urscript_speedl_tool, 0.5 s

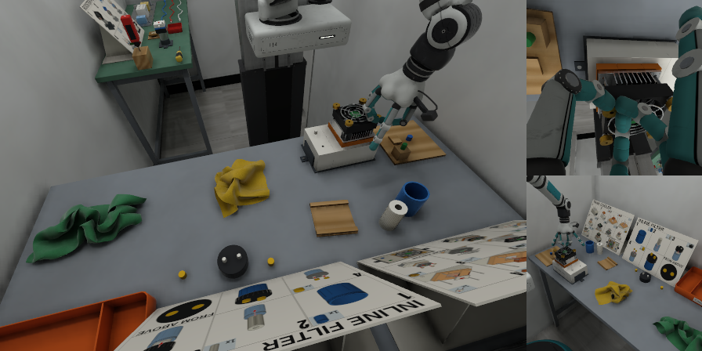R 285 431 547, -25 96 15, -78 -29 56, 8, tips 0 -12 129, 98 -32 141, 11 0 130, 4 12 128, -97 -31 141. Base. Camera 578, -4 76 64, 100 6 0

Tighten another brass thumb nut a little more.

speedl(in_tool([-0.001, 0.001, 0.000, 0.01, 0.01, 0.04]), a=5)
rq_move(255)
set_thumb([0.000, -0.025, 0.020])
set_index([0.003, 0.000, 0.000])
set_middle([0.027, 0.010, 0.019])
set_ring([-0.001, 0.029, 0.020])
set_little([0.000, 0.001, 0.000])
set_base([0.000, 0.000, 0.000])
